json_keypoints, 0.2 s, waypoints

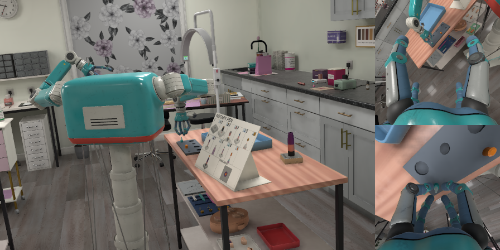R 535 -177 73, 0 0 -100, -54 84 0, 26, tips 0 -19 123, 19 0 124, 0 20 123, -19 0 123. L 389 223 433, 9 -76 -64, -96 -23 14, 126, tips 0 73 123, 73 0 123, 0 -73 123, -73 0 123. Base. Camera -1762 -783 658, 95 24 -22, 22 -97 -9
{"right": {"points": [535.0, -177.9, 193.0, 547.5, -196.7, 72.9, 522.7, -158.3, 73.0], "thumb": [0.0, -19.3, 123.4], "index": [19.2, 0.0, 123.6], "middle": [0.0, 19.8, 123.0], "ring": [-19.0, 0.0, 123.1]}, "left": {"points": [378.7, 313.6, 510.6, 319.2, 205.4, 443.5, 459.8, 239.7, 422.9], "thumb": [0.0, 72.7, 123.1], "index": [72.8, 0.0, 123.1], "middle": [0.0, -72.8, 123.1], "ring": [-72.8, 0.0, 123.1]}, "base": [0.0, 0.0, 0.000]}

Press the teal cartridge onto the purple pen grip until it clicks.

{"right": {"points": [540.7, -165.2, 186.5, 553.7, -183.9, 66.5, 528.9, -145.4, 66.5], "thumb": [0.0, -19.3, 123.3], "index": [19.1, 0.0, 123.6], "middle": [0.0, 18.4, 122.8], "ring": [-19.0, 0.0, 123.4]}, "left": {"points": [377.7, 313.4, 510.9, 318.2, 205.2, 443.8, 458.8, 239.3, 423.3]}, "base": [-0.5, 0.0, 0.000]}
